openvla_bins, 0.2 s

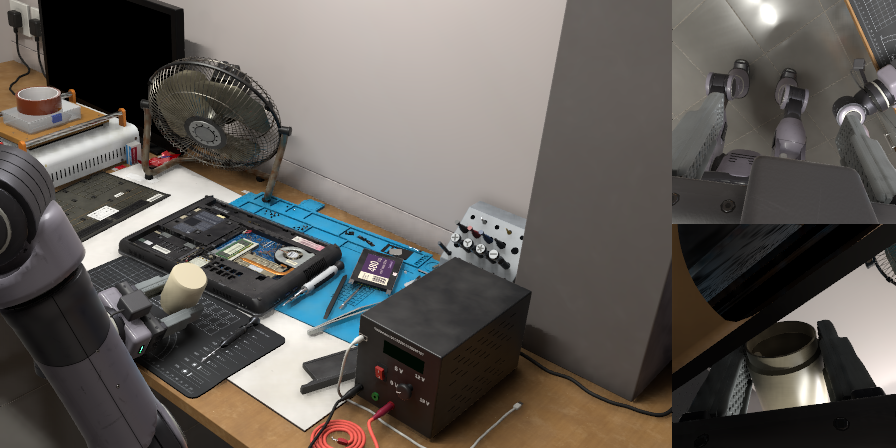R -229 109 1275, 65 -27 71, -64 -70 32, 53. L -518 -106 1092, -6 88 47, 100 2 8, 94. Camera 762, 6 -88 -47

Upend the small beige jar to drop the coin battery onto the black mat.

128 135 132 97 140 96 117 128 128 128 128 128 128 255
